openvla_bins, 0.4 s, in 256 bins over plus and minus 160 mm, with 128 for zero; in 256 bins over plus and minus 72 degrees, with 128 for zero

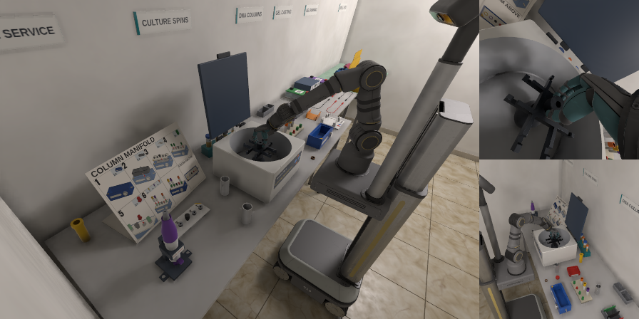R 93 -74 1071, -3 80 60, -72 -44 54, 26, tips 13 19 104, 18 56 105, 3 58 105. Base. Camera 1517, 5 -80 -60

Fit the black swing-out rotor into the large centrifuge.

127 143 139 128 128 128 34 128 128 128 128 128 128 128 128 128 128 128 128
